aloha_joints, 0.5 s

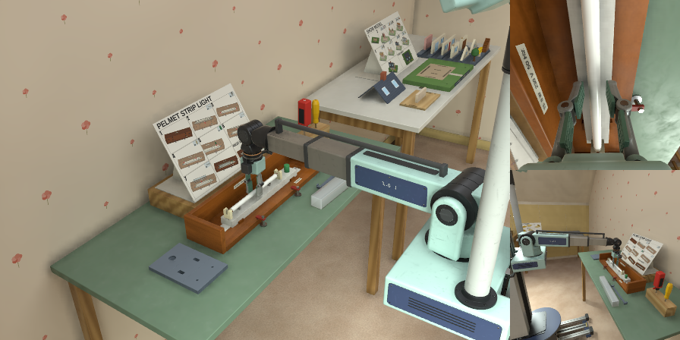R joints 9 86 139 140 0 -86 81, 781 -113 74, 1 0 -100, -100 0 -1, 30. Torso joints 661. Base. Camera -223 1178 1107, 53 -68 -50, -81 -59 -5
[0.153, 1.504, 0.139, 0.140, 0.000, -1.494, 1.422, 0.32, 0.661, 0.000, 0.000, 0.000]

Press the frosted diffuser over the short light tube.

[0.268, 1.545, 0.121, 0.123, 0.003, -1.543, 1.327, 0.71, 0.661, 0.000, 0.000, 0.000]
